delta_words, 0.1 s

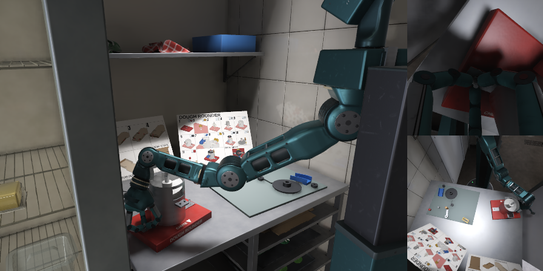R -201 562 794, 9 99 9, 67 -13 73, 10, tips 0 -13 136, 12 7 136, -11 7 136. Base. Camera 601, 0 29 96, 100 1 0

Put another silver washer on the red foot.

R down 2 tipaway 0 close 10t500503498i497497498m503498498
